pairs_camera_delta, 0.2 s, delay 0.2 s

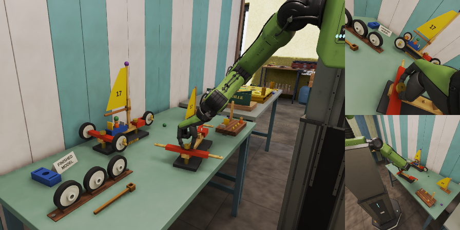R 58 122 915, -1 95 30, -85 -17 49, 10, tips 8 28 125, 22 61 126, 7 45 69, -10 42 62. Base. Camera 493, 3 -95 -31

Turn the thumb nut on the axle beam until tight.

position x=+0 y=+0 z=+0 rotation rx=+0.1 ry=+0.0 rz=+0.1 grip=-10 thumb thumb_x=+8 thumb_y=-1 thumb_z=-1 index index_x=-7 index_y=+2 index_z=+0 middle middle_x=+0 middle_y=+0 middle_z=-1 ring ring_x=+0 ring_y=+0 ring_z=-1
